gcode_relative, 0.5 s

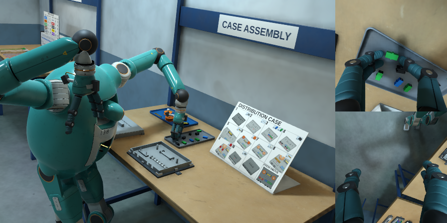R 298 -400 381, 1 0 -100, 0 100 0, 126, tips 0 -75 146, 12 74 147, -12 74 147. L 326 419 21, 0 0 -100, 5 100 0, 31, tips 0 25 146, 12 -23 147, -12 -24 147. Base. Camera 856 -1189 780, -33 88 -34, 92 38 9

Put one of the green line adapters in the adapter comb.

T2 G91 G1 X0.0 Y0.0 Z0.0 A0.0 B0.0 C0.0 S7.0
T2 M100 (thumb) 0.0 -7.3 -0.9
T2 M100 (index) 0.0 6.4 -1.0
T2 M100 (middle) 0.0 6.4 -1.1
